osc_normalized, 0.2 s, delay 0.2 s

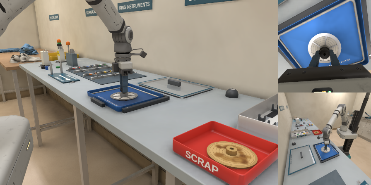R 489 479 43, -1 1 -100, 4 -100 -1, 31. Camera 294 -400 294, 28 92 -29, 96 -29 -1

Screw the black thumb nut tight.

[-0.006, -0.001, -0.001, -0.007, -0.003, -0.650, 1.00]
